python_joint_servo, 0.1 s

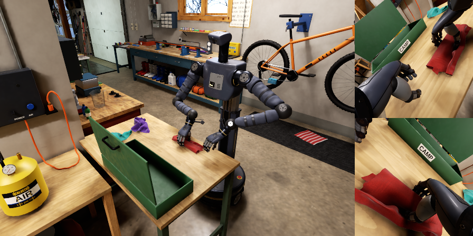R joints 28 19 -69 105 -1 -79 64, 444 2 17, 2 1 -100, 99 13 2, 57, tips 15 11 124, 21 83 125, 4 84 125, -12 82 122, -28 85 110. L joints 33 70 -73 124 18 -34 53, 422 214 67, 11 -10 -99, -88 46 -14, 36, tips 14 -21 125, 21 -72 125, 4 -72 125, -13 -73 121, -27 -75 109. Torso joints 766. Base. Camera 1371 953 926, -59 -66 -46, -74 68 -2
right.servo_j([0.492, 0.336, -1.204, 1.837, -0.009, -1.387, 1.123])
right.gripper.move(0.057)
right.move_thumb(0.015, 0.011, 0.124)
right.move_index(0.021, 0.083, 0.125)
right.move_middle(0.004, 0.084, 0.125)
right.move_ring(-0.012, 0.082, 0.122)
right.move_little(-0.028, 0.085, 0.110)
left.servo_j([0.576, 1.218, -1.267, 2.156, 0.313, -0.593, 0.927])
left.gripper.move(0.036)
left.move_thumb(0.014, -0.021, 0.125)
left.move_index(0.021, -0.072, 0.125)
left.move_middle(0.004, -0.072, 0.125)
left.move_ring(-0.013, -0.073, 0.121)
left.move_little(-0.027, -0.075, 0.109)
torso.move(0.766)
base.move(0.000, 0.000, 0.000)

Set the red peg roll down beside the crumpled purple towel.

right.servo_j([0.494, 0.335, -1.203, 1.832, -0.008, -1.384, 1.122])
right.gripper.move(0.052)
right.move_thumb(0.015, 0.012, 0.124)
right.move_index(0.021, 0.082, 0.125)
right.move_middle(0.004, 0.083, 0.125)
right.move_ring(-0.012, 0.078, 0.122)
right.move_little(-0.028, 0.080, 0.110)
left.move_thumb(0.015, -0.022, 0.125)
left.move_index(0.021, -0.073, 0.125)
left.move_middle(0.004, -0.073, 0.125)
left.move_ring(-0.013, -0.072, 0.121)
left.move_little(-0.027, -0.076, 0.109)
